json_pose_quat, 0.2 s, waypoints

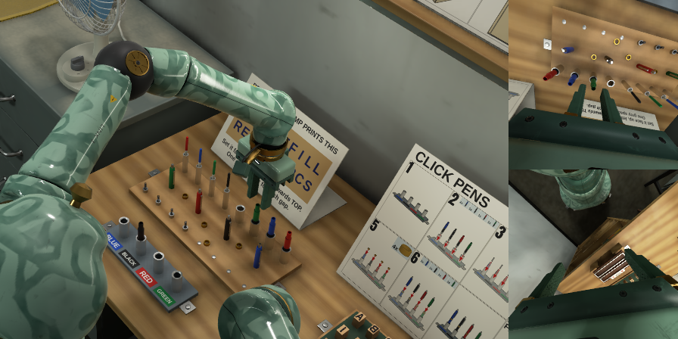R 349 6 243, 0 0 -100, 0 100 0, 110. L 497 521 118, -1 0 -100, -50 87 1, 28. Base. Camera 166 -477 1159, 22 70 -68, 97 -21 10
{"right": {"position": [0.349, 0.006, 0.243], "rotation": [0.000, 0.000, 1.000, 0.000], "gripper": 0.110}, "left": {"position": [0.497, 0.521, 0.118], "rotation": [0.005, 0.259, -0.966, -0.003], "gripper": 0.028}, "base": [0.000, 0.000, 0.000]}

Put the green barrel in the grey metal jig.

{"right": {"position": [0.349, 0.007, 0.243]}, "left": {"position": [0.497, 0.521, 0.101]}}
